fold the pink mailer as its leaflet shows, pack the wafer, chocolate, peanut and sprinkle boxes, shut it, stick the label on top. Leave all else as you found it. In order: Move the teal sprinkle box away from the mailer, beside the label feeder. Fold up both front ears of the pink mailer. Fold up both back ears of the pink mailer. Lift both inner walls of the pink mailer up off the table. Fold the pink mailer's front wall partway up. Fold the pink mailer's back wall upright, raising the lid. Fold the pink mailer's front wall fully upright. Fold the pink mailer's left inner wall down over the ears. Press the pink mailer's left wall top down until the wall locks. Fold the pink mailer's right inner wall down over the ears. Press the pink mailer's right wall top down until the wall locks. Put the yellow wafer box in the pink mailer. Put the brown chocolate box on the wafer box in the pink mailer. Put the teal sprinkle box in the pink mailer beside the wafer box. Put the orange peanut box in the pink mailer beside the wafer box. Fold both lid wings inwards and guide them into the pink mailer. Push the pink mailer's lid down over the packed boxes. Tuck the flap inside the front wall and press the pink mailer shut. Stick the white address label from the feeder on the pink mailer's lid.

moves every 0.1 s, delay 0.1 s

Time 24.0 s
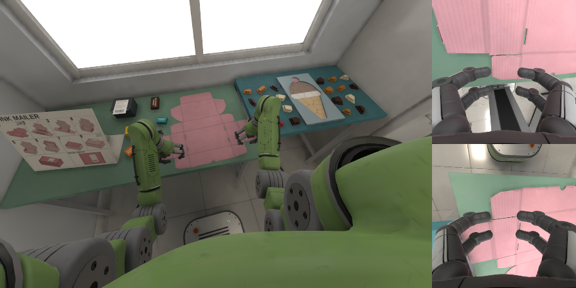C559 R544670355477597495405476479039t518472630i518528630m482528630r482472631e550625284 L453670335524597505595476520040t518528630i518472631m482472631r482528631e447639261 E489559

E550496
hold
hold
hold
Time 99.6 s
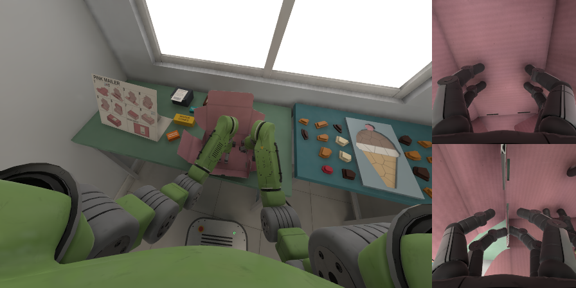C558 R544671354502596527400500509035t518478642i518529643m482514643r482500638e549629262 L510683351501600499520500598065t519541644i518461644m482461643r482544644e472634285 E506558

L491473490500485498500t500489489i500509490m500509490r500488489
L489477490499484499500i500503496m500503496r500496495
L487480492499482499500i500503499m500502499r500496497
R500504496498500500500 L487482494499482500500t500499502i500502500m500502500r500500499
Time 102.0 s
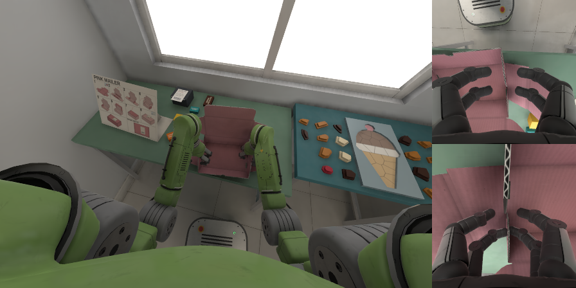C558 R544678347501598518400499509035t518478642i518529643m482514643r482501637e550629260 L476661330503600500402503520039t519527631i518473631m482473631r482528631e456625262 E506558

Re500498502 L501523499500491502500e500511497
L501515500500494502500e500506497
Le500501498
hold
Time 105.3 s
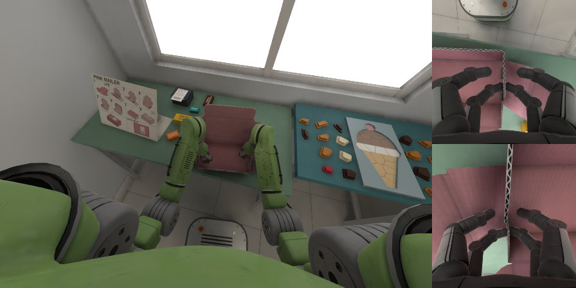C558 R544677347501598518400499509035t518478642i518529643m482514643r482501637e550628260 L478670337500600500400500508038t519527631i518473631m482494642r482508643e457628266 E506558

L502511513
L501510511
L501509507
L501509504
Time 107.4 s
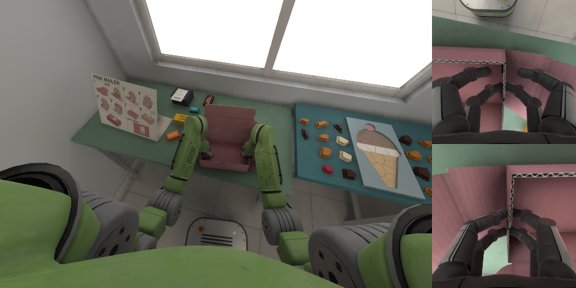C558 R544677347501598518400499509000t518502641i518516643m482513642r482500640e550627260 L479676344500600500400500508038t519527631i518473631m482494642r482508643e459630272 E506558

Rt500508494r500513492 Lm500501500r500499500
Rt500509493 Lt500501502i500499500m500499500r500501500
Rt500512492r500513492 Lt500501503i500498500m500498500r500502500
Rt500513491 Lt500502505i500497500m500498500r500503500
Rt500515490 Lt500500501i500498500m500498499r500502499
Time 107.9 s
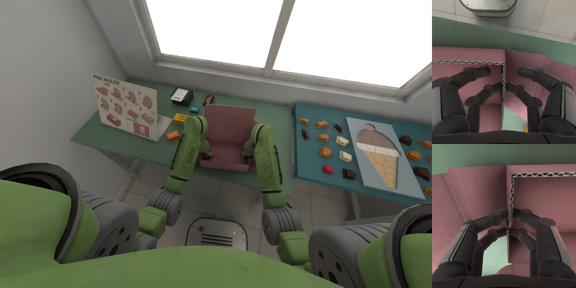C558 R544677347501598518400499509000t518502641i518516643m482513642r482499639e550627260 L479676344500600500400500508041t519528633i518472631m482491642r482509643e459630272 E506558

Lt500501499i500501500m500498497r500502497
Lt500500496i500503500m500498496r500502496
Lt500502498i500504500m500494494r500505494
Lt500501497m500490493r500509493
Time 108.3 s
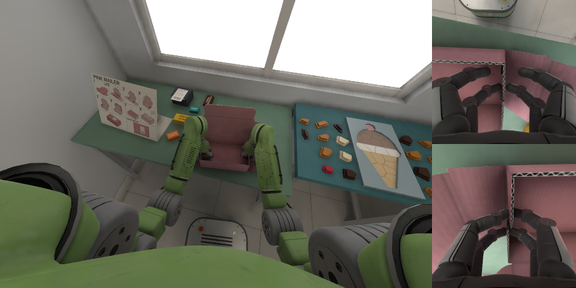C558 R544677347501598518400499509000t518504640i518518644m482513642r482499639e550627260 L479676344500600500400500508041t519529632i518472631m482490639r482511639e459630271 E506558

Lt500500499i500502500m500486494r500513494
Lt500498499m500488496r500511495
L500498500t500497500
L499494500501500499500t500496500m500497498
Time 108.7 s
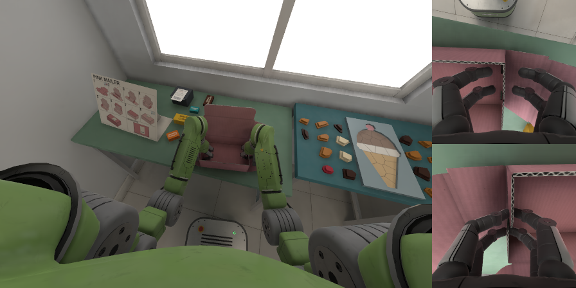C558 R544677347501598518400499509000t518504640i518518644m482513642r482499639e550627260 L479676344500600500400500508038t519529630i518475631m482477632r482523632e459630271 E506558

L498484499503501498500m500499499
L496471499504501496500
L491463500505501494500
L483462502505502492500
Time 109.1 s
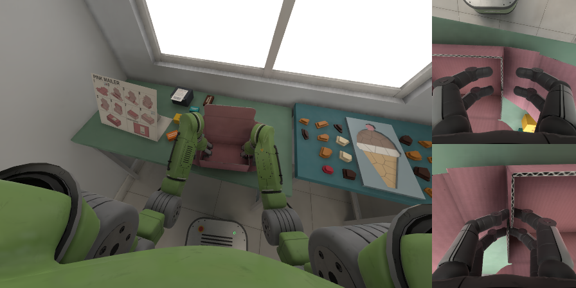C558 R544677347501598518400499509000t518504640i518518644m482513642r482499639e550627260 L477667344504600505401504510035t519525630i518475631m482475631r482525631e458629270 E506558

L475465503504503491500
Re500502501 L468468504503504491500e489483499
Re500503501 L463474507503503491500e488483502
L459483509502502491500
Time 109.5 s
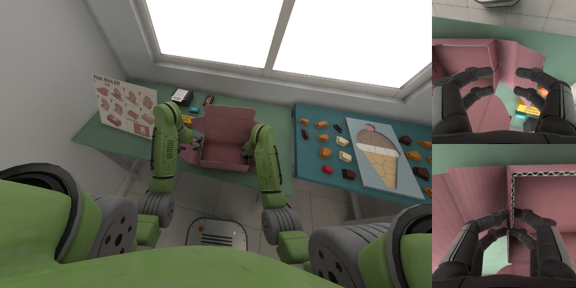C558 R544678347501598518400499509000t518504640i518518644m482513642r482499639e550629260 L466653346518598511403517515035t519525630i518475631m482475631r482525631e454625269 E506558

L457492511501501491500
L455497513500500492500
L456503514500499493500
L462509512501499493500
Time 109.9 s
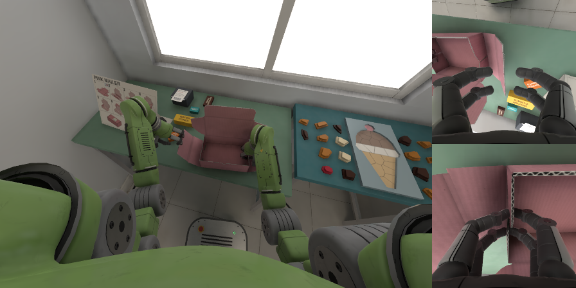C558 R544678347501598518400499509000t518504640i518518644m482513642r482499639e550629260 L447650351532594512406530516035t519525630i518475631m482475631r482525631e447621273 E506558

L473517508501500494500
L486527504501500495500
L497535501502500496500
L502538500502500496500
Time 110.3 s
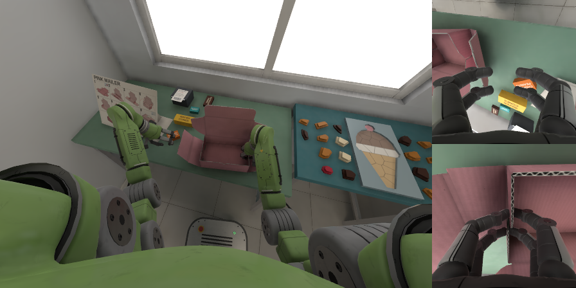C558 R544678347501598518400499509000t518505640i518518644m482513642r482499639e550629260 L437660354541590513409539517035t519525630i518475631m482475631r482525631e441623278 E506558

L503530499502500497500
L502515499
hold
hold
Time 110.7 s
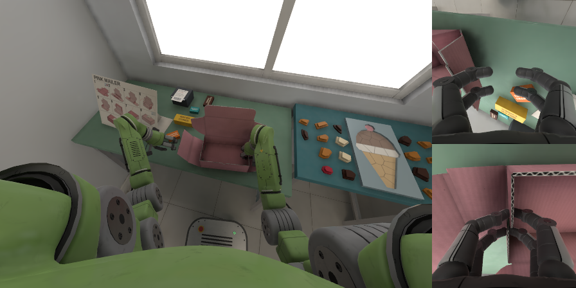C558 R544678347501598518400499509000t518505640i518518644m482513642r482499639e550629260 L438670354544589515411542518035t519525630i518475631m482475631r482525631e442628276 E506558

hold
hold
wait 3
Re500506503 L509501499t500506500i500494500m500494500r500506500e502508499
L517501498t500510505i500490505m500490505r500510505
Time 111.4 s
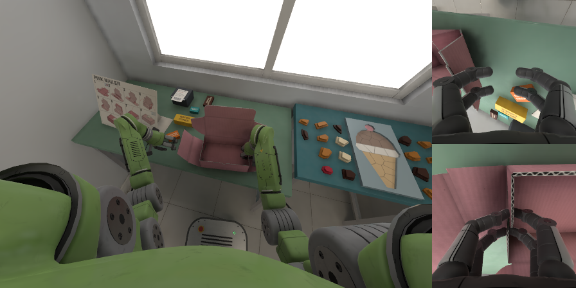C558 R544678347501598518400499509000t518505640i518518644m482513642r482499639e550629260 L438670354544589515411541518035t519525630i518475631m482475631r482525631e442628275 E506558

L521494497
L521485497i500494504m500494504
L522483496
L523484496r500501500
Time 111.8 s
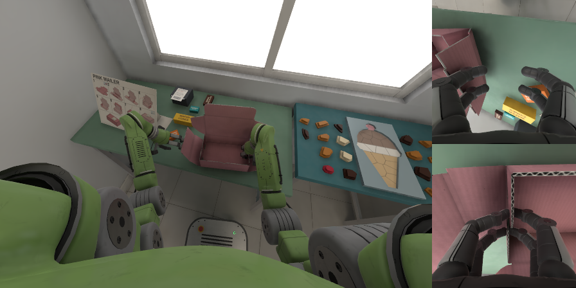C558 R544676347501598518400499509000t518505640i518518644m482513642r482499639e550629260 L447665353544589515410541518054t519535635i518465636m482465636r482535636e444629274 E506558

L524487496
L525489496
L526490497
L526492496
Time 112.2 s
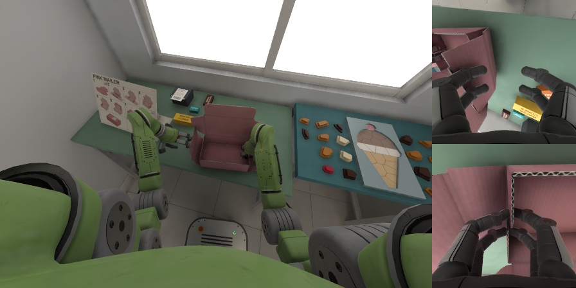C558 R544676347501598518400499509000t518505640i518518644m482513642r482499639e550629260 L458659352543589515410541518054t519535635i518465636m482465636r482535636e447629272 E506558

L527496496
L527498496
L528500496
L527502496i500499500
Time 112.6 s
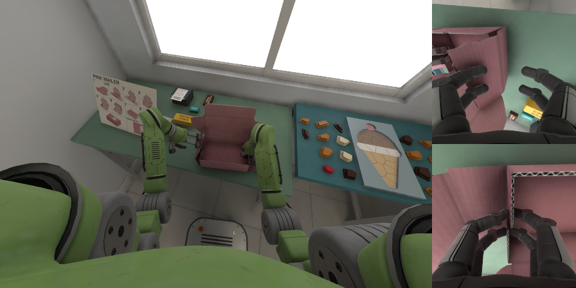C558 R544676347501598518400499509000t518505640i518518644m482513642r482499639e550629260 L469658351544589515411541518054t519535635i518465636m482465636r482536636e450630270 E506558

L526505496
L526509496i500498500
L524513496500500500500
L520516496500500502500
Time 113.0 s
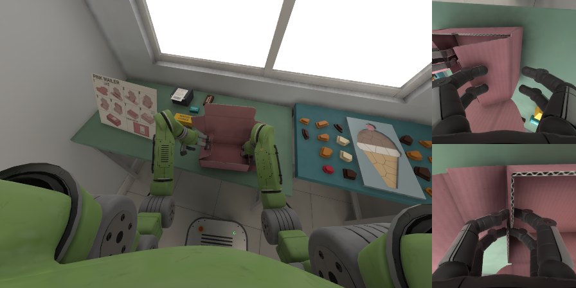C558 R544676347501598518400499509000t518505640i518518644m482513642r482499639e550629260 L481661350544589515411541518053t519535635i518467635m482465636r482536636e453632268 E506558

L515520497500499504500i500496501
L511521498501499505500i500495502
L506514498501499504500
hold
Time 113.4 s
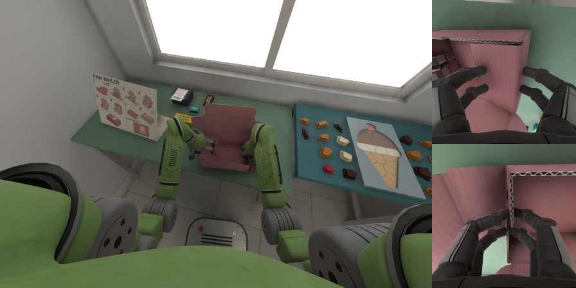C558 R544676347501598518400499509000t518505640i518518644m482513642r482499639e550629260 L486669349538591515408536517057t519536635i518463635m482465636r482537636e455634266 E506558

hold
hold
L499506498501499505500i500501500m500505495
L497512498501498509500i500502500
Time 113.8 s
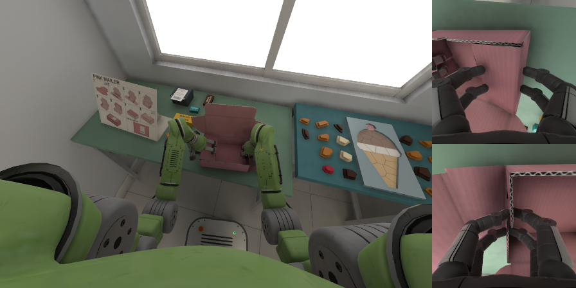C558 R544676347501598518400499509000t518505640i518518644m482513642r482499639e550629260 L486670349537592516407534516058t519536635i518462636m482465636r482537636e455634266 E506558

L496513499502498511500
L495512499502498511500m500503498
L495511499502498511500m500505499
L496510499501498510500m500505500
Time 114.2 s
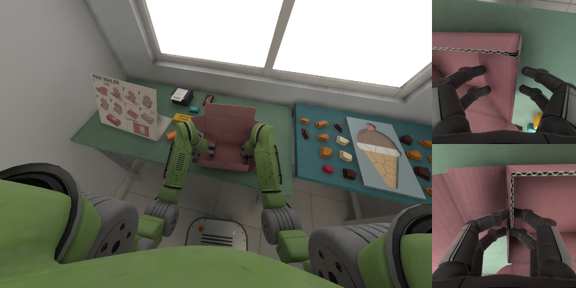C558 R544676347501598518400499509000t518505640i518518644m482513642r482499639e550629260 L484675349521596518403519514056t519535635i518463636m482470631r482536636e455635264 E506558

L497509500502498508500m500505500
L497508500503498507500t500496499i500506499m500504499r500495499
L497508499503498506500t500495498i500508498m500505498r500492498
L497508499503499505500t500495498r500493498
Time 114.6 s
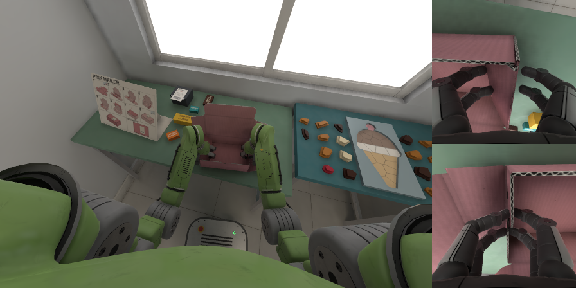C558 R544676347501598518400499509000t518505640i518518644m482513642r482499639e550629260 L482679349509597522401506511051t519533635i518466635m482475630r482534635e456635263 E506558

L496507498503499503500t500497498i500504498m500504499r500496498
L496505498503500501500i500502498r500498498
L496505498503500500500t500499499
L496504498503500498500i500501499
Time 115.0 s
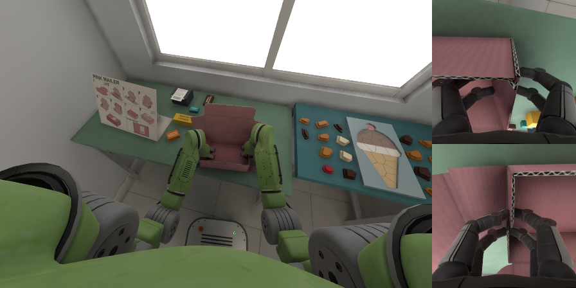C558 R544676347501598518400499509000t518505640i518518644m482513642r482499639e550629260 L481682348505596526401502511042t519530633i518471633m482476629r482528633e456636260 E506558

L495502498502501496500i500502500m500504500r500499500
L495501498502501495500t500499499i500503499m500505499r500498499
L496500498502502495500t500498499i500504499m500506498r500497499
L497500498502502495500t500498499i500505498m500508497r500497499
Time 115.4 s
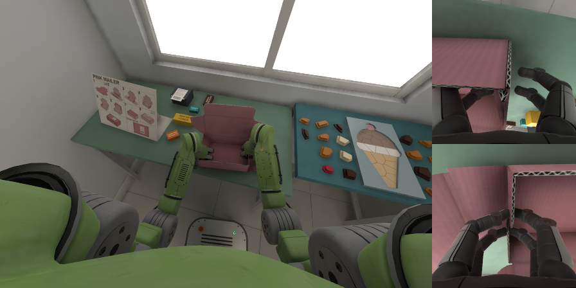C558 R544676347501598518400499509000t519505640i518518644m482513642r482500639e550629260 L480682348511595529401507512042t519529632i518471633m482476630r482527632e454637257 E506558

L497499499502502494500t500492496i500512494m500514496r500491495
L498499499502502494500t500492497i500513494m500515496r500491495
L498499499501501496500t500493497i500512494m500515495r500492495
L497500499501501497500t500496499i500510496m500513495r500495498
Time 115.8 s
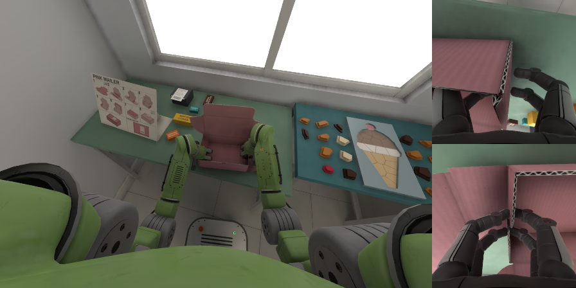C558 R543676347501598518400499508000t519505640i518518644m482514642r482501639e550629260 L480682348519593531402515515028t519521628i518477629m482482630r482518627e453638254 E506558

L497501500t500497499i500509496m500512494r500496499
L497501500i500509496m500512494r500496499
Lt500498499m500513493r500495498
L498501499i500509495r500494498
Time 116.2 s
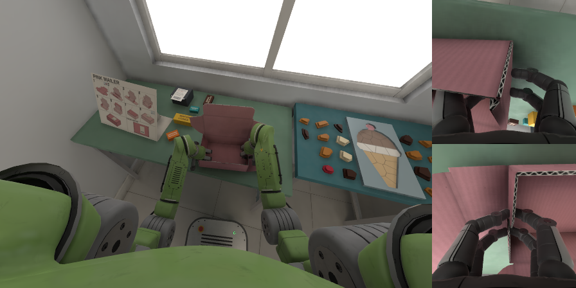C558 R543676347501598518400499508000t519505640i518518644m482515642r482501638e550629261 L480683348521592532403516516021t519517627i518480629m482484630r482517627e453638253 E506558

Lt500498499i500509495m500513492
Li500509495m500513492r500493497
Lt500498499i500510495m500514492r500492497
Lt500497499m500514491
